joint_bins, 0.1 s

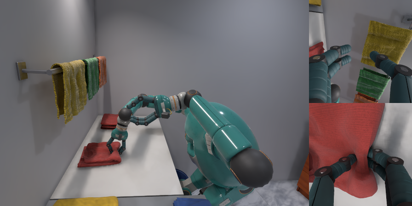R joints 123 39 -76 88 81 -87 -110, 580 12 800, 24 0 -97, -96 -11 -24, 12, tips 0 -16 146, 12 12 147, -12 14 147. L joints 108 105 -23 144 -112 82 79, 482 256 1129, 96 -2 -26, 26 10 96, 35, tips 0 26 146, 12 -25 147, -12 -26 147. Torso joints 297. Base. Camera 474 868 1356, -11 -95 -29, -99 10 6

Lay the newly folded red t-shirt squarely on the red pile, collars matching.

128 128 128 128 128 128 128 0 128 129 128 128 127 129 128 128 128 128 128 128 128 128 128 128 70 128 128 128 128 128 128 128 128 128 128 128 128 128
